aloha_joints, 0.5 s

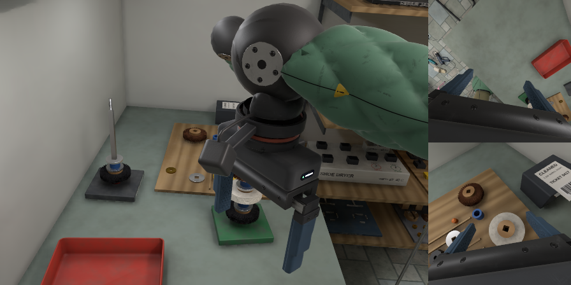R joints 105 49 112 116 -38 -75 57, 82 -954 104, 33 -63 -71, -88 -47 0, 110. L joints 106 12 -89 78 104 -97 67, 825 -125 475, 0 0 -100, 0 -100 0, 110. Torso joints 718. Base. Camera 1091 112 777, -56 -68 -48, -79 61 6
[1.848, 0.215, -1.551, 1.360, 1.817, -1.698, 1.165, 1.00, 1.824, 0.856, 1.957, 2.018, -0.662, -1.310, 1.001, 1.00, 0.718, 0.000, 0.000, 0.000]

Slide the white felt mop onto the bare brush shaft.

[1.848, 0.215, -1.551, 1.361, 1.817, -1.698, 1.165, 1.00, 1.817, 0.869, 1.978, 2.009, -0.652, -1.302, 0.988, 1.00, 0.718, 0.000, 0.000, 0.000]
